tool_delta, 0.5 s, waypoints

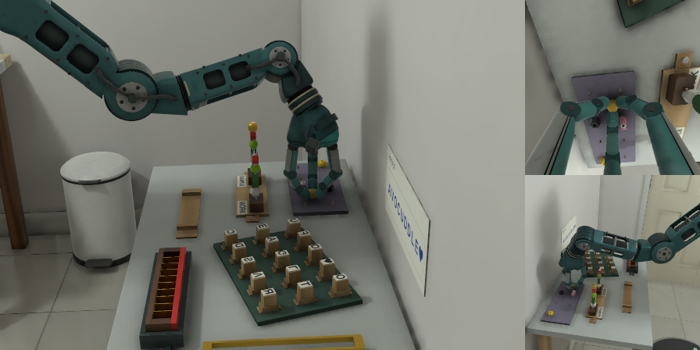R 76 569 1241, 0 100 0, -83 0 56, 13, tips 0 -14 153, 13 7 153, -13 8 153. Base. Camera 601, -1 40 92, 100 3 0

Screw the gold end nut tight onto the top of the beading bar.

R500501375500500500487t500506497i492496496m508495496 B500500500
